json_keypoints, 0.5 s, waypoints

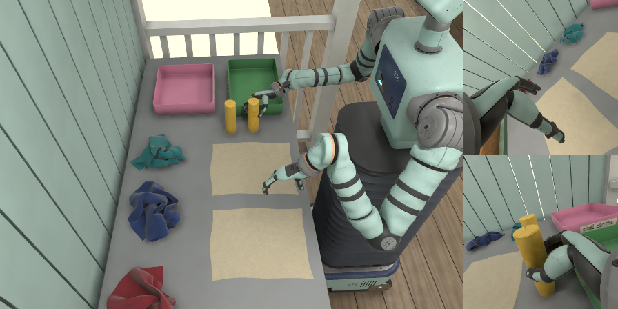R 449 -211 86, 38 78 -50, 90 -44 0, 36, tips 13 16 104, 18 64 105, 3 65 105. L 404 234 216, 0 0 -100, -100 0 0, 81, tips 13 10 103, 18 -89 104, 3 -90 105. Base. Camera 558 822 1067, -1 -65 -76, -100 4 -2
{"right": {"points": [403.6, -303.8, 146.7, 424.1, -198.5, 86.2, 474.2, -222.9, 86.4], "thumb": [12.9, 16.3, 104.4], "index": [17.9, 64.2, 105.2], "middle": [3.1, 64.9, 105.4]}, "left": {"points": [404.2, 234.3, 336.1, 353.7, 234.3, 216.2, 454.3, 234.3, 215.9], "thumb": [12.8, 10.3, 103.3], "index": [17.8, -89.0, 104.3], "middle": [3.4, -89.5, 105.3]}, "base": [0.0, 0.0, 0.000]}

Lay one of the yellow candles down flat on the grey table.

{"right": {"points": [401.9, -299.8, 162.6, 428.3, -197.4, 102.2, 466.3, -215.8, 102.3], "thumb": [13.0, 24.4, 102.8], "index": [17.5, 59.7, 104.7], "middle": [3.6, 60.4, 104.3]}, "left": {"points": [404.3, 233.6, 335.7, 353.7, 233.5, 215.8, 454.3, 233.5, 215.6]}}
